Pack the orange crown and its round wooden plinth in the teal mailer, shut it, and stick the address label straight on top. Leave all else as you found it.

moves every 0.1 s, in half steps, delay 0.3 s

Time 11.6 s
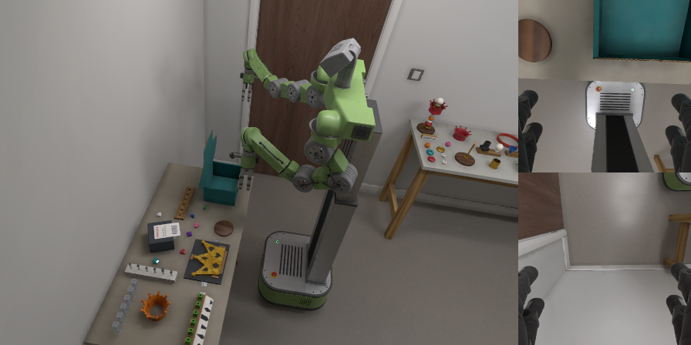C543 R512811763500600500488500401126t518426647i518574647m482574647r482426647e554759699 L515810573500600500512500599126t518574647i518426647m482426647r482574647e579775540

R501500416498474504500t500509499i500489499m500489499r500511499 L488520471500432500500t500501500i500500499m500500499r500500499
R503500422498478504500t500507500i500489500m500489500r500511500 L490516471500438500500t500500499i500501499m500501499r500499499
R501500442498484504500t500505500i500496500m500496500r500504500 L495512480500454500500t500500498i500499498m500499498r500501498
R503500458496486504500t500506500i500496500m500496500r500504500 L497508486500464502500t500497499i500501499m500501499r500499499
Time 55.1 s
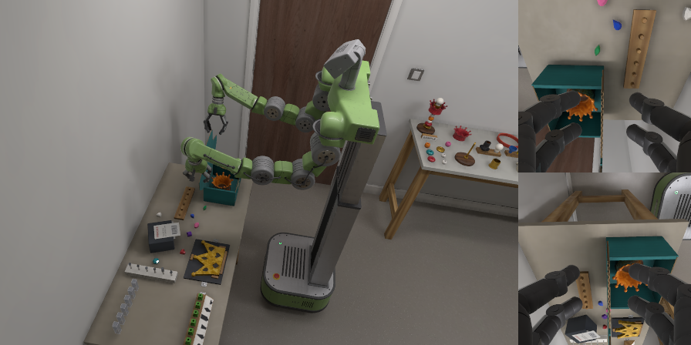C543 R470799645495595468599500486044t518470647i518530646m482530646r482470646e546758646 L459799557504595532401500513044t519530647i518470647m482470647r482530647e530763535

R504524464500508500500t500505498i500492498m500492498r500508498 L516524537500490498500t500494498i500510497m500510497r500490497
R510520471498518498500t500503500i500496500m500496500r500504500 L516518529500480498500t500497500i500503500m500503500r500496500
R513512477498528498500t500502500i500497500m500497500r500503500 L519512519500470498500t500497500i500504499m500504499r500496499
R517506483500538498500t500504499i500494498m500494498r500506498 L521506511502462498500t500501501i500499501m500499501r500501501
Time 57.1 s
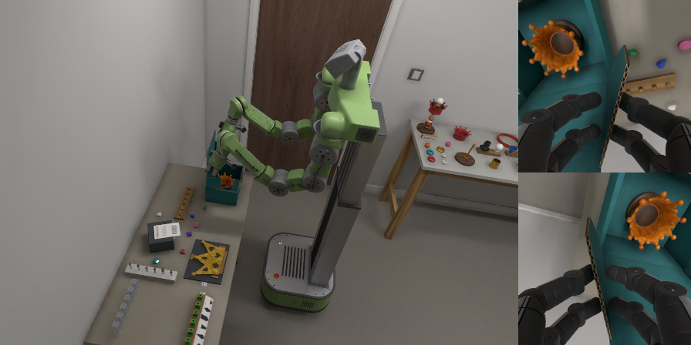C543 R480807625469595491512495401008t518486646i518510645m482511646r482490645e567784632 L473807574473595517463506407013t519517647i518489646m482489646r482511645e553789545

R503500490500522500500t500501500i500499501m500498501r500502501 L505500510502478500500t500499500i500502501m500502501r500499501
R502500494500510500500i500496500m500496500r500504500 L504500504500488500500i500505500m500505500r500496500
Ri500495500m500495500r500505500 Lt500499499m500506500
Ri500495500m500494500r500505500 Li500506499m500506499r500495500
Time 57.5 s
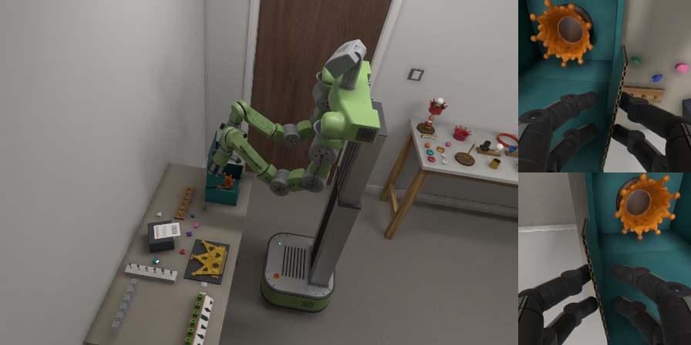C543 R481807622467595499484493402016t519483647i518515646m482514646r482485646e568786629 L475807577468594511490508401016t519518647i518486646m482486647r482514646e555791547

Ri500496500m500495500r500501500 Li500505500m500506500r500501500
Ri500495500m500495500 Li500505500r500501500
Ri500495500m500496500 Lt500496499i500502499m500503499r500495498
Rt500504499i500497499m500496498r500507498 Lt500492498i500506497m500507496r500489496
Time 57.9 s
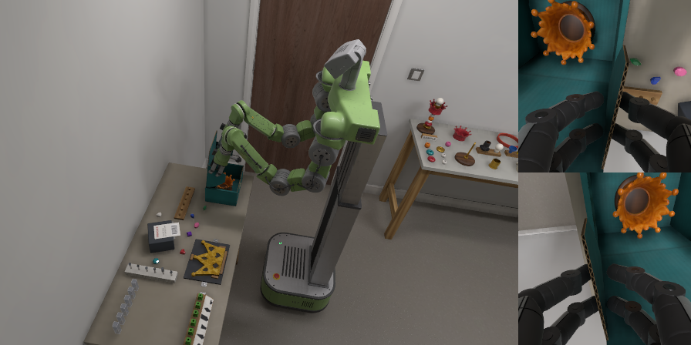C543 R481807622467595500481493402011t519483647i518510647m482509647r482489647e568786628 L475808577468594509494508400010t519518647i518492646m482492647r482511647e555791548

Rt500508497i500493496m500492495r500512495 Lt500489496i500510494m500511493r500484493
Rt500511496i500490494m500488493r500516493
R502500498500500502500 Lt500494497i500506496m500512493
R508502498500500508500t500507497i500494497m500487494 L510500501502500506500i500505497m500512494
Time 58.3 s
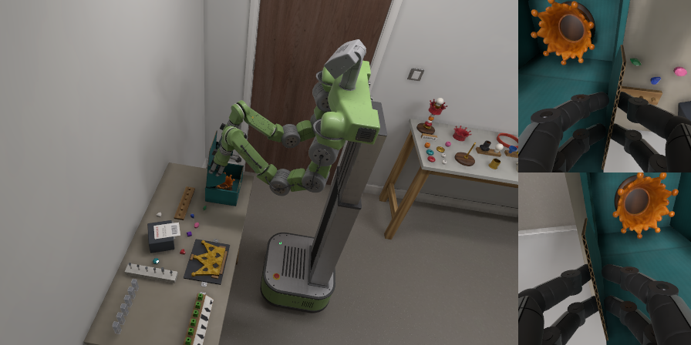C543 R481807622467595500481493402005t519484647i518505646m482506647r482490647e568786628 L475808577468594509493508401002t519515646i518498645m482495646r482510646e555791548

R518506497501500514500 L518506499501500512500
R530514496503502524500t500506498 L530514498503500524500r500487495
R540522494504502534500 L540522496504500534500
R545530493506500540500 L546530495506500540500
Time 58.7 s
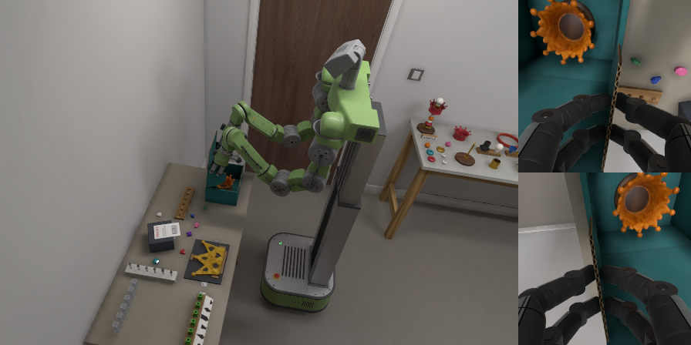C543 R482808622464593499481492402000t519487646i518502644m482506646r482491646e570787628 L476808577466593510493508401000t519514645i518499643m482495645r482510646e556792547

R544536495507500543500 L544534495507500545500
R540540494505500544500 L540538496507500545500m500510495
R536542494505500544500 L536542496507500545500
R532546496505500544500 L532546496507502543500m500511494
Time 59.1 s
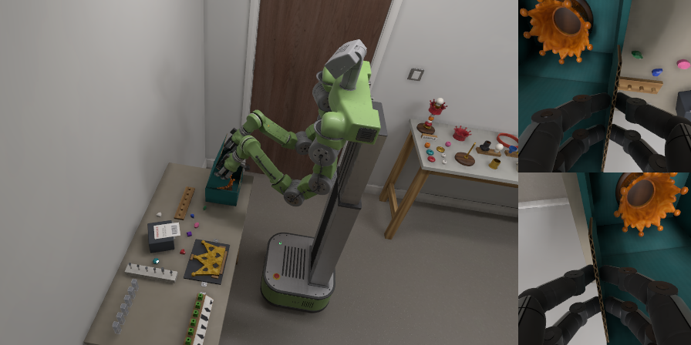C543 R489812621443582503483492402000t519487646i518502644m482506646r482491646e587797629 L483812576444582512491508401000t519514645i518499643m482495645r482509646e573801542

R528548496505500544500 L530548496507502543500
R526550498505500544500i500493497m500488495r500512495 L526550496505500544500i500507497m500511495
R522548497506500540500 L522548497505500542500
R514540499504500532500 L516540499504502532500t500496499m500511496
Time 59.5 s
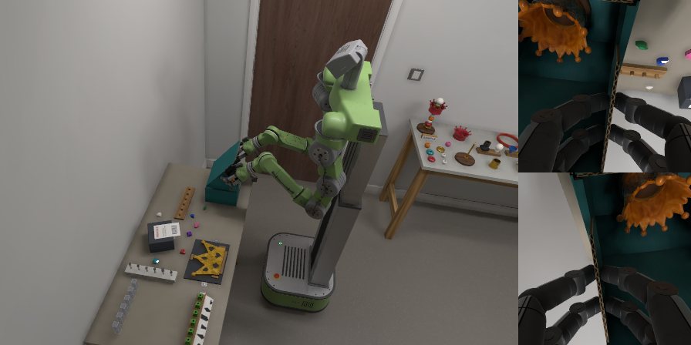C543 R496819620421561506486491401000t518487646i518502644m482506646r482492646e613803634 L490819575422561515488510401000t519513645i518498644m482495645r482509646e597806529

R508530498503498522500 L510530501505502520500i500508496m500512494
R502518498 L506518500501502510500m500513494
R500508498i500492496m500486493 Lm500512494
Lt500495498
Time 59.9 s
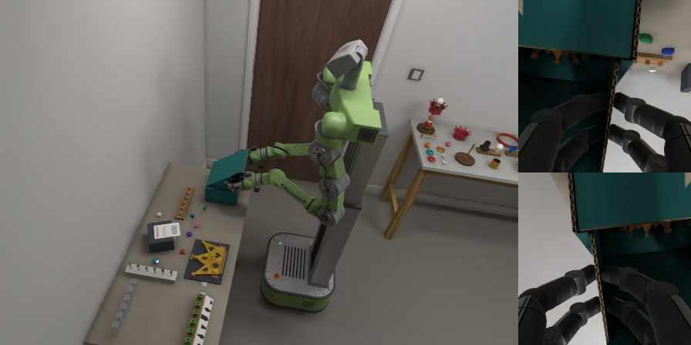C543 R500826619408539508488491401000t518488646i518503644m482506646r482492646e628802641 L493826575409538517486510401000t519513645i518498644m482495646r482509646e610804518

R498502500500500500500 L498502502500500500500
Rm500488495
hold
Lt500496498i500506497m500509496r500490496
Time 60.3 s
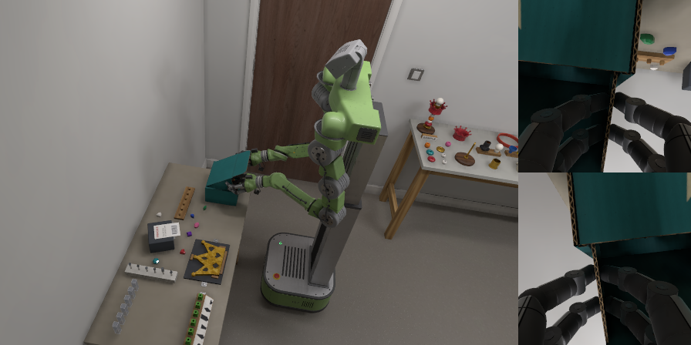C543 R500828619407536507489491401000t518487646i518502644m482505646r482491646e630802642 L494828575408535517485510402000t519513646i518498644m482495645r482509646e611804516

Rm500487494 Lt500499500i500502499m500503499r500497499
L500502500t500501500i500499500m500499500r500501500
Lt500501500r500501500
Lt500502500i500498500m500498500r500501500
Lt500502500i500497500m500498500r500502500
Lt500502500m500498500
Lt500500499
L500498500t500499500i500494501m500494500r500503500
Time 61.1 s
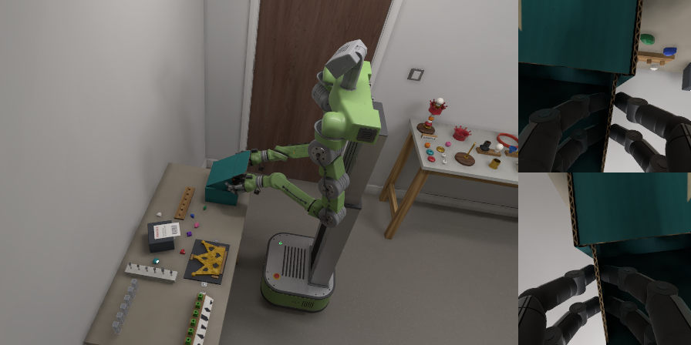C543 R500828619407536507489491401000t518487646i518502644m482505646r482491646e630802642 L494828575408535517485510402004t519516646i518496644m482493646r482512646e611804516

L508496498i500492502m500493501
L520492495i500492502
L541484492i500494501
L557476489t500499501i500501501m500502500r500498500
L573470490496500496500t500496500i500504500m500505500r500495500
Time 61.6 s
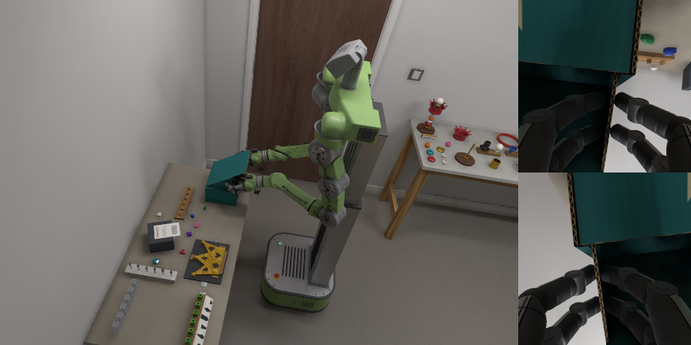C543 R500828619407536507489491401000t518487646i518502644m482505646r482491646e630802642 L494828575408535517485510402010t519516646i518490645m482488646r482514646e612804515

L580466495493500490500t500496500i500504500
L582458503487500481500t500495500i500505500m500505500r500495500
L579452513482498473500t500496500i500504500m500505500r500495500
Re500502500 L565442526484498471500t500496500i500504500m500505500r500495500e431506510
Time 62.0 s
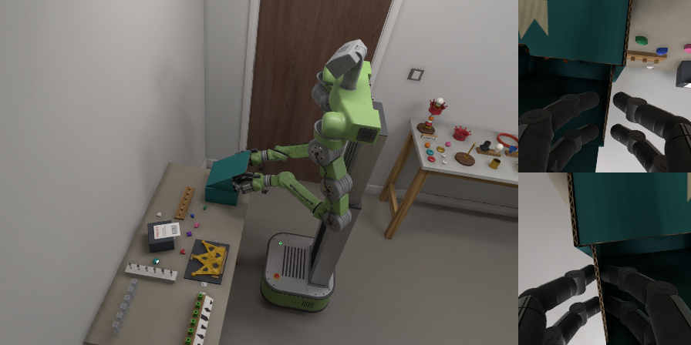C543 R500828619407535507489491401000t518487646i518502644m482505646r482491646e630802642 L506823573409537517485509402011t519515647i518487647m482487646r482514646e615800506

L548436535490500471500t500496500i500505500m500504500r500495500
L526436542494500474500t500496500m500503500
L507440545495500478500t500499500i500502499m500504499r500496499
L487454541497500484500t500495498i500508496m500510496r500491496
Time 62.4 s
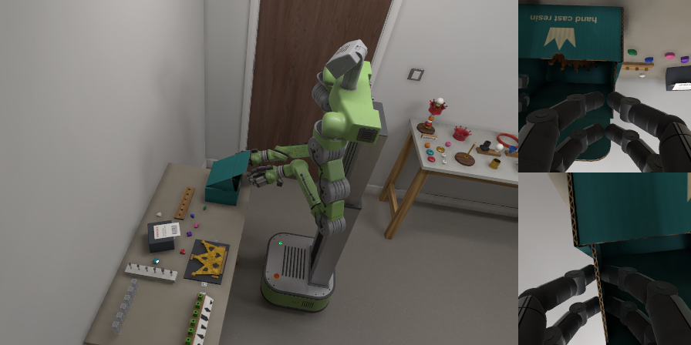C543 R500828619407535508489491401000t518487646i518502644m482505646r482491646e630802642 L522814575416552512487502401001t519509646i518492646m482493647r482508647e604798499

L472472532497500488500t500496498i500506497m500508497r500493497
Rt500505498i500491495m500488494 L465494522498500492500r500493497
L463508514
L465520508500500498500
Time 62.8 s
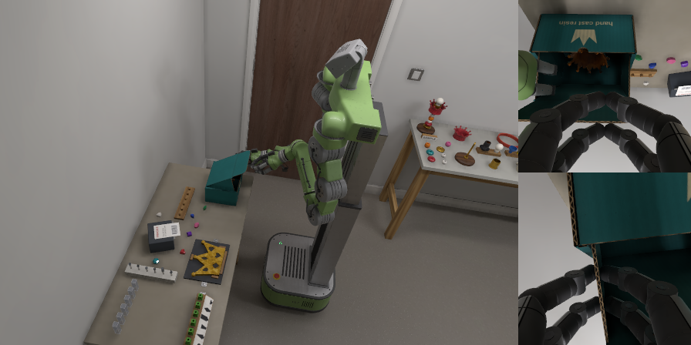C543 R500828619407535507489491401000t518487646i518502644m482505646r482491646e630802642 L524803583425565511486500401000t519507647i518494646m482494647r482507647e597801516

L468522504m500506497r500494497
L476518503
L486512503i500505498
L494504502
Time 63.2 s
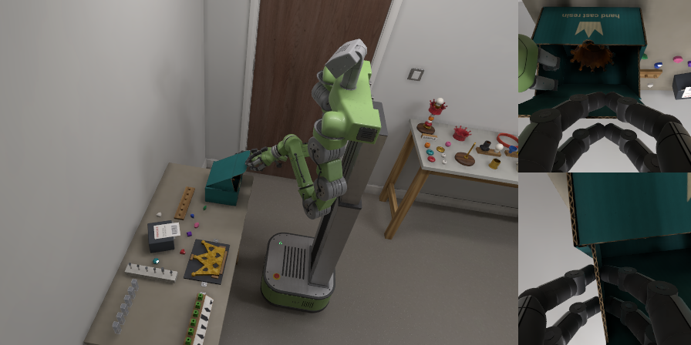C543 R500828619407536507489491401000t518487646i518502644m482505646r482491646e630802642 L517803587427568510487500401000t519507646i518494646m482494647r482506647e594803524

Lt500497498
Lm500505497
Lr500495497
Rt500504499i500494497m500491496r500509497 Lt500497499i500504498
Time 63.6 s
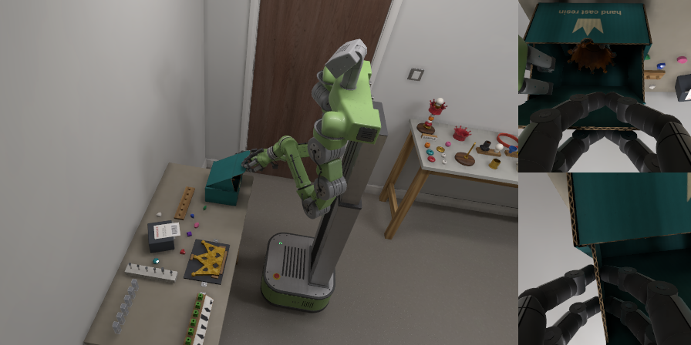C543 R500828619407536507489491401000t518487646i518502644m482505646r482491646e630802642 L514806587427568510487500401000t519507646i518494646m482494647r482507647e594803526

Rt500501500i500498499m500497499r500503499 Lm500505498r500495498
Rt500499500i500501500m500501500r500499500
Rt500499500i500501500m500501500r500499500 Lt500497499r500495498
Rt500498500i500502500m500502500r500498500
Rt500498500i500502500m500502500r500498500 Lt500498499
Rt500497500i500503500m500503500r500497500
Rt500499500i500506501m500505500r500496500
Ri500508501m500507500 Lr500496498
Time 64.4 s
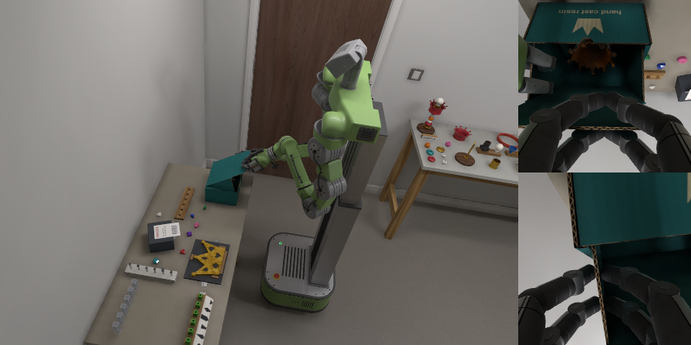C543 R500828619407536507489491401003t518485646i518504645m482507646r482489647e630802642 L513806587427568510487500401000t519507646i518494646m482494646r482507646e594803526

Rt500501500i500508501 Lm500504498
R502498498i500506501r500498500
R510494499r500499500
R524490497i500502501
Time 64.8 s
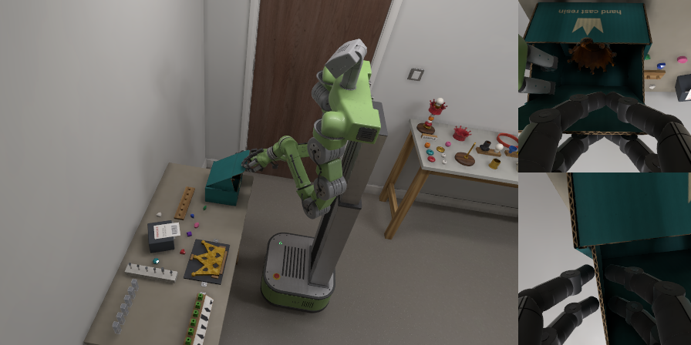C543 R500828619407536507489491401010t518483647i518509645m482512646r482486646e630802642 L513806587427568510487500401000t519507646i518494646m482494646r482507646e594803526

R544482497
R562476496t500497500i500504500m500503500r500497500
R566474510500500496500t500491500i500509500m500509500r500491500
R558476530503500488500t500487500i500514500m500514500r500486500
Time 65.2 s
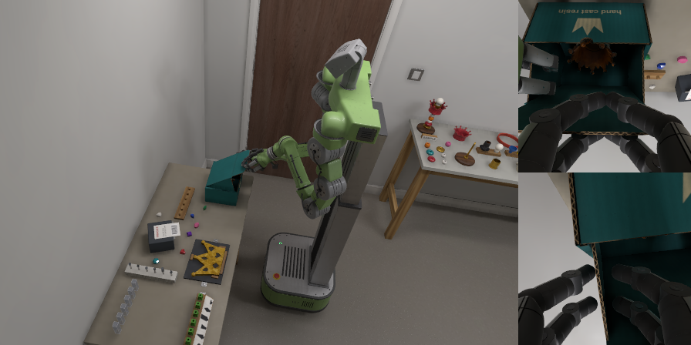C543 R502827619407536507489491401015t518484647i518515646m482516646r482484647e631802643 L513806587427568510487500401000t519507646i518494646m482494646r482507646e594803526

R538480564505502476500
R517484589508502466500t500494500 Lr500496498
R485484587506500462500
R458486568504498460500
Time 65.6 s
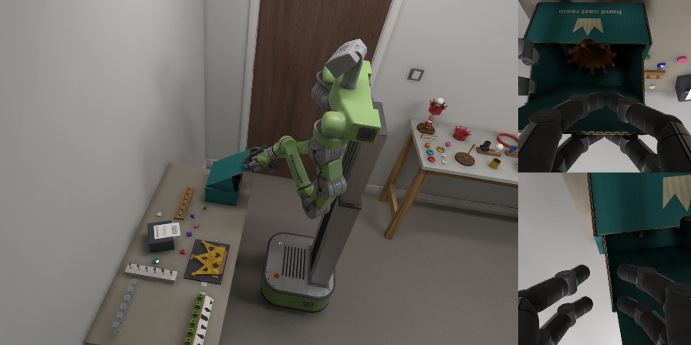C543 R514822621408540508488492401031t518476647i518523647m482523646r482477647e641796650 L513806587427568510486500401000t519507646i518494646m482494646r482507646e594803526

R423490545501498456500
R398492530497498454500 L498502500
R385492519495500454500 L502508500500500502500
R387494511495500454500 L506516500502500504500r500497498
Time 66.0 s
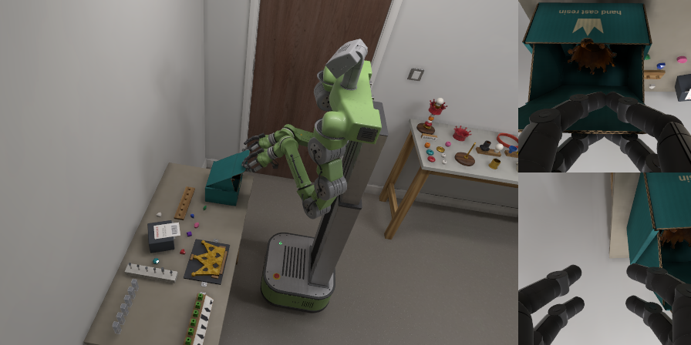C543 R513820638421561510487499401044t518470647i518530647m482530646r482470647e637798632 L514806587427568510487500401000t519507646i518494646m482494646r482507646e594803526

R396494494495500458500e323448513 L514528499501500510500m500503498e507504484
R409498475494500464500 L520540497501500514500
R423504451496500470500 L524548495503500516500
R432508434497502476500 L524554493503500516500
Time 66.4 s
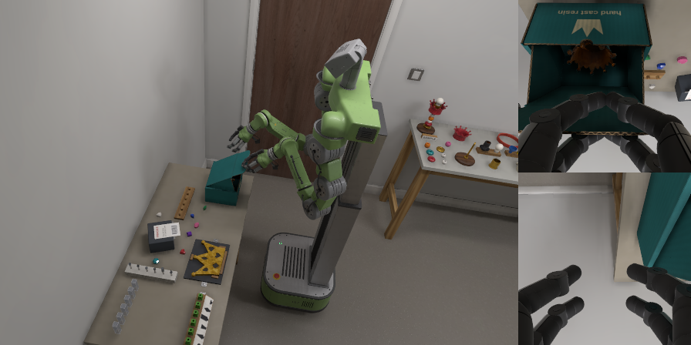C543 R491820643444582508488501401044t518470647i518530647m482530646r482470647e596801632 L514808587426567510487500401000t519507646i518494646m482494646r482507646e595803524

R439514416497500482500 L524556495503502516500
R444516406497500486500 L522556495503502516500
R448518403497500488500 L518556497503502514500
R448518401497500488500 L516556497501500512500
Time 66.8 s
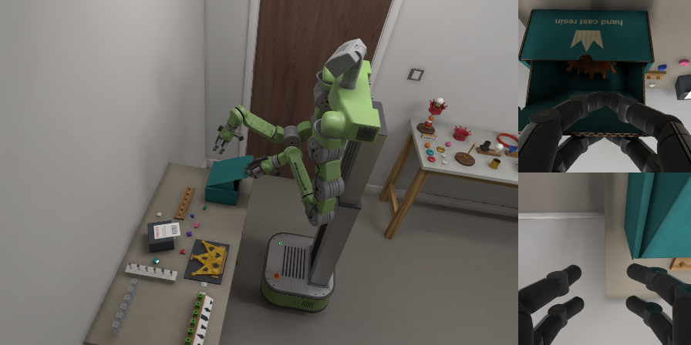C543 R474820635464593505487500401044t518470647i518530647m482530646r482470647e569790632 L518816587420559510487500401000t519507646i518494646m482494645r482507645e598804514

R448518401497500488500 L512556499501500512500
R448518403497500488500 L510556501501500510500
R457524415499500490500 L508556500502500508500
R472532432498500492500 L506550500502500508500
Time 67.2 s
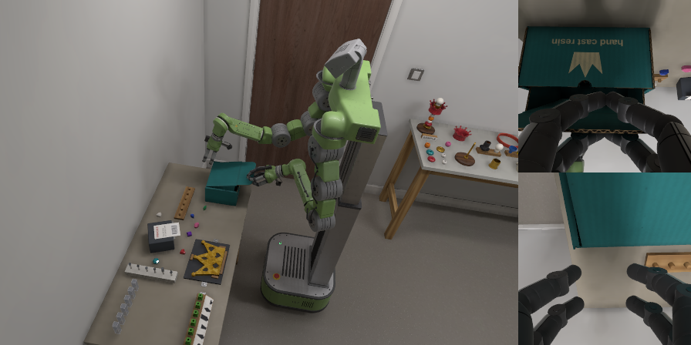C543 R463824615474596504487500401044t518470647i518530647m482530646r482470647e553782624 L521828586414550512487500401000t519507646i518494646m482494645r482507645e598802506

R493544457 L504536500
R509550481 L504522500502502504500
R520544495 L504512500
R522524499
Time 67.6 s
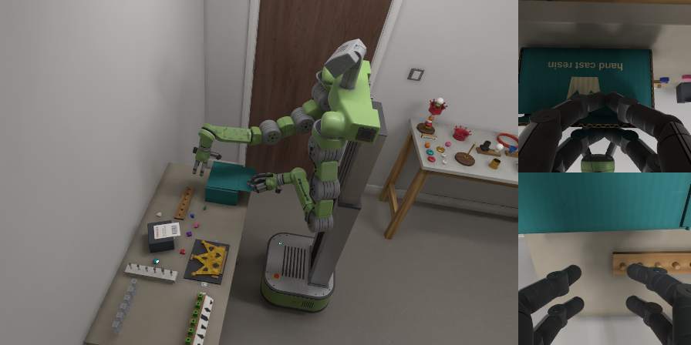C543 R454829598483598504487501401044t518470647i518530647m482530646r482470647e540772615 L522839586411543512487500401000t519507646i518494646m482494645r482507645e596803504

R518510499498500500500
R514506501 Li500503499
hold
hold
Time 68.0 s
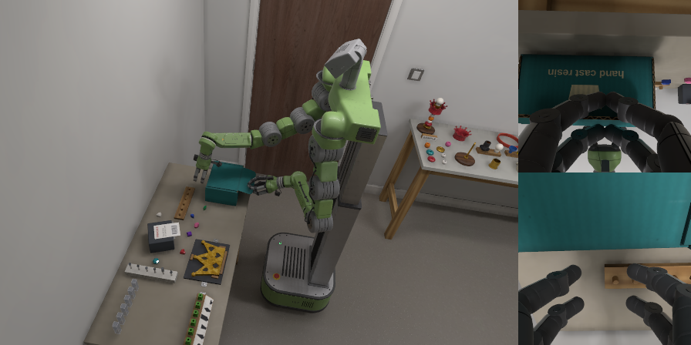C543 R456837595482598503487501401044t518470647i518530647m482530646r482470647e541775614 L522842586410541513486501401000t519507646i518494646m482494645r482507645e596803504

R502498500
hold
hold
L500506502
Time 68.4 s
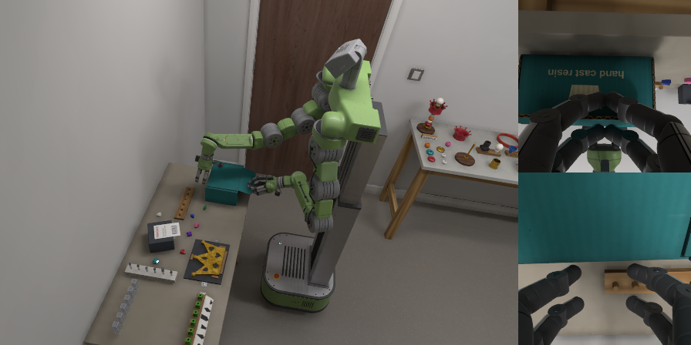C543 R458838594483599502487500401044t518470647i518530647m482530646r482470647e543776614 L522842586410541513486501401000t519507646i518494646m482494645r482507645e596803504

L496512502498498502500
L490522501500500504500i500504498r500496499
L484528503502500506500t500496498i500506497m500506498r500493498
L480520503501500512500t500492497i500511495m500511496r500488496
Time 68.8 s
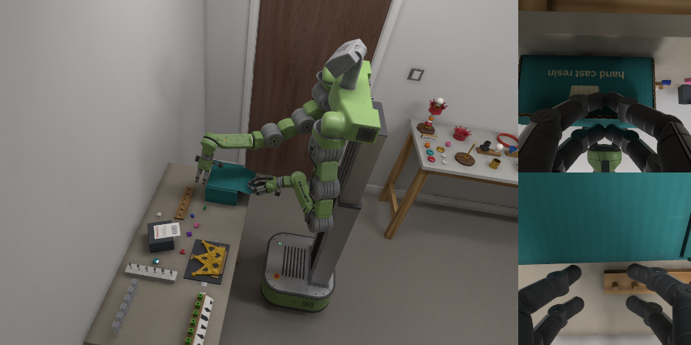C543 R458838594483599502487500401044t518470647i518530647m482530646r482470647e543776614 L522842586410541513486501401000t519507646i518494646m482494645r482507645e596803504

L478506505501500516500t500491496i500513494m500513495r500486495
L478486505503500518500m500514495
L476472505503500518500
L474464504503500520500m500514494
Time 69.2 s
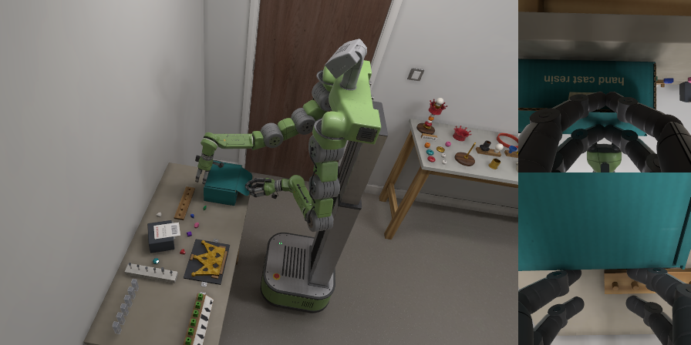C543 R458837594483598503487500401044t518470647i518530647m482530646r482470647e543776614 L519846586407534513486500401000t519507646i518495646m482494645r482506645e596804507

L472462506503498518500r500486494
R514502499 L470464506503498514500i500513494
Rt501500500i500499500 L466466506502498508500t499491496
L464468506m500515494
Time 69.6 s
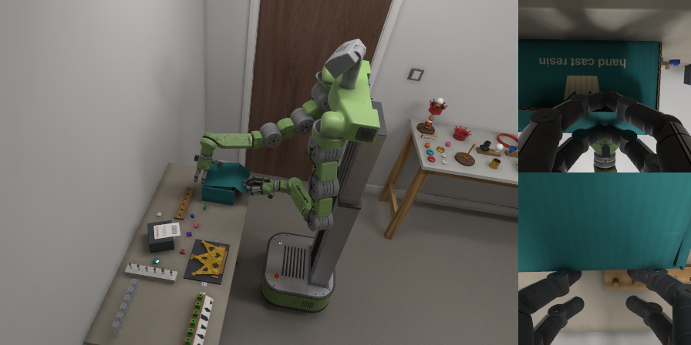C543 R456837595482598503487500401044t518470647i518531647m482530646r482470647e542776614 L515841587403520514486500401000t519506646i518495646m482495646r482506646e596804508

L464470506500498492500
L466476504499498480500
L470484502498498472500
Ri500499499 L486488501496500466500
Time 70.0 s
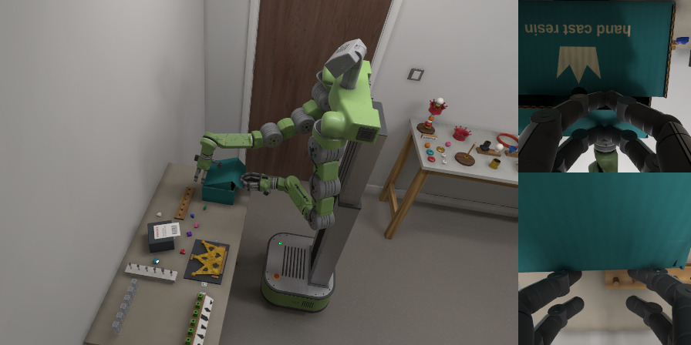C543 R456837595481598503486500401045t518470647i518531647m482530646r482470647e542776614 L510833588402513514486500401000t520506646i518495646m482495645r482505645e598805510

Rt501500499 L500498500494500462500r500485494
Ri500499499 L508510500494500462500
Rt501500500 L512522501494500464500
L514526501496500470500
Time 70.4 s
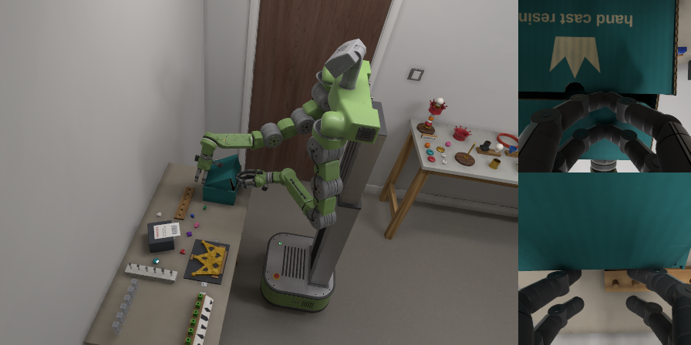C543 R457837595483598502487500401044t518470647i518530647m482530646r482470647e543776614 L506831588406531513487500401000t519506646i518495646m482495646r482506646e600805512

L512524499497500476500
L508514500
hold
Lt500494497i500509496m500511495r500489495
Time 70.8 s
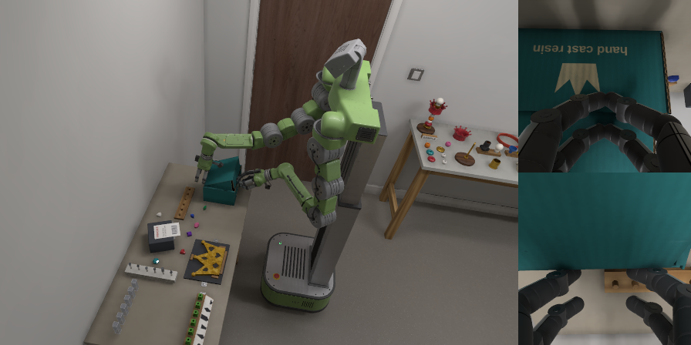C543 R458837594483598502487500401044t519470646i518530646m482530646r482470647e543776614 L508837588415552511487500401000t519506646i518495646m482495647r482506647e600805514

Ri500500501 Lt500498499i500504498m500506498r500495498
R506498500t499500500 Lm500505498
R506488500 Lt500498499r500495498
R510476501 Li500504498
R522466501t500501500 Lr500495497
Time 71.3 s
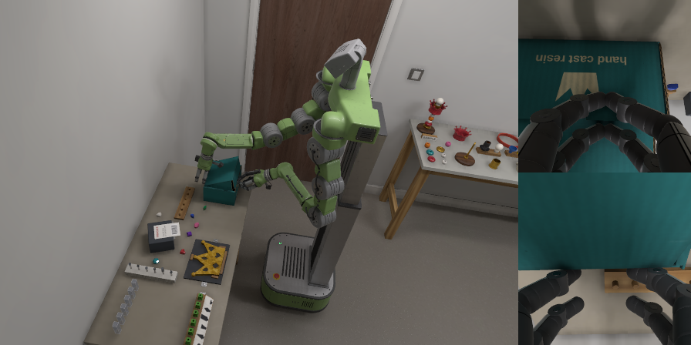C543 R458837594483598502487500401044t519470647i518530646m482530646r482470647e543776614 L509838588417555511487500401000t519507646i518495646m482494647r482506647e600805515

R538468504 Lm500505497
R553472511 Lr500496498
R563474518 Lm500504498
R569474520500500502500t500499500
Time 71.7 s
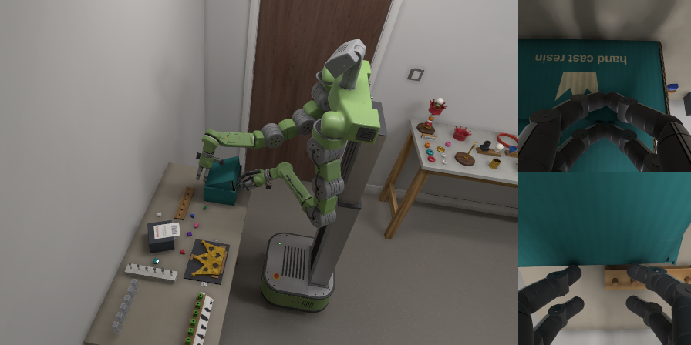C543 R460832595483598502487500401044t518470647i518530647m482530646r482470647e544777615 L509838588417555511487501401000t519507646i518494646m482494647r482506647e600805515

R573476518 Lm500504498r500496498
R577482517502498502500
R577486517i500499499
R573498512502500502500
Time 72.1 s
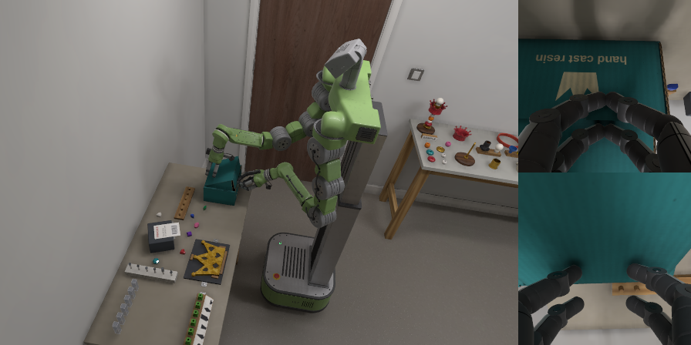C543 R472826598481598502487499401044t518470647i518530647m482530646r482470647e555783617 L509838588417555511487501401000t519507646i518494646m482494646r482507646e600805515

R564510508502500504500 L502498500
R550528503502500506500 L508494498t500498498
R534538498502500506500i500501500 L516488497i500503498
R520542497 L523482487t500498499
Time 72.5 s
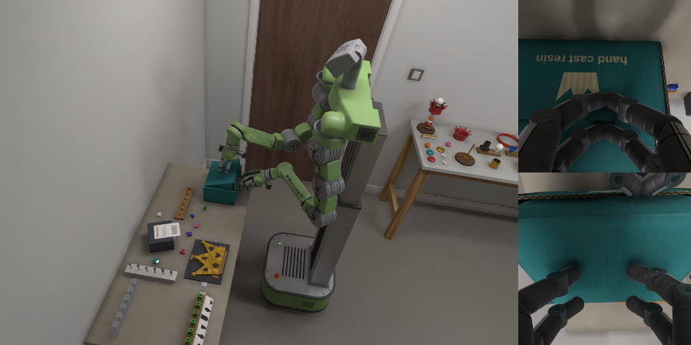C543 R487824601478598502487499401043t518470646i518529646m482530646r482470647e568788621 L509838588418555511487500401000t519507646i518494646m482494646r482506646e600805515

R512534499i500501501 L525478477500500504500i500503499m500503498r500497498
R508524498t501500500 L520478465502500508500
R506516500 L516480459501500510500
L510484465502500508500
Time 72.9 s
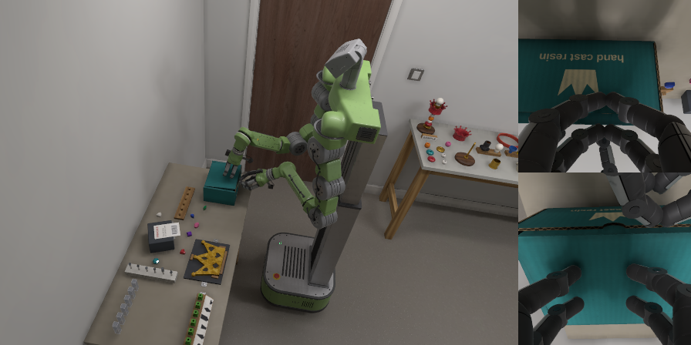C543 R492831601475597503487500401044t518470646i518529646m482530646r482470647e577793623 L512835586417555511487500401000t519508646i518494646m482494646r482507646e601804513

L507488478500500506500
R502500500t499500500 L505494490
Ri500501500 L502498498
hold
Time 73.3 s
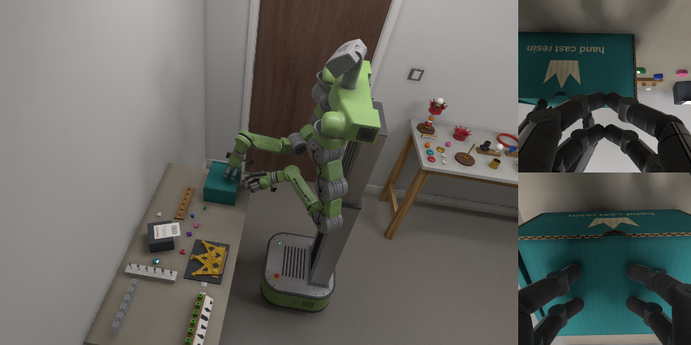C543 R493834600475597503487500401044t519470646i518529647m482530646r482470647e579795623 L515831579414550512486501401000t519508646i518494646m482494645r482507645e605801505

hold
R502478500 L492488492494504500500m500503499r500497499
R498458506t500503500i500498500m500498500r500503500 L479474481486506497500t500501500i500499500m500499500r500501500
R484446527500500498500t500508500i500493500m500492500r500508500 L460458464476512495500t500508500i500491500m500490501r500509501
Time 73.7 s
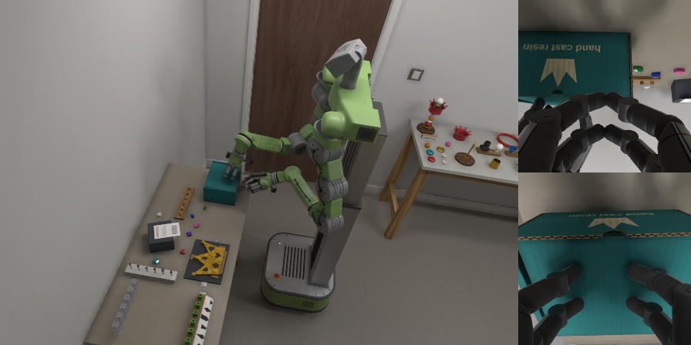C543 R493834600475597503487500401044t518470646i518529646m482530646r482470647e579795623 L515831578414550512487500401000t519508646i518494646m482494645r482507645e606800503

R471450554500500494500t500501500i500498500m500498500r500502500 L445452451468516492500t500512500i500486501m500485501r500514501
R455458579498500492500t500504499i500492499m500492499r500508499 L431466440462520492500
R446470593499500490500t500504500i500497500m500497500r500504500 L422486435460520492500m500493500
R444476597499500490500t500504500i500496500m500496500r500505500 L416502429458520493500i500498500m500498500r500502500
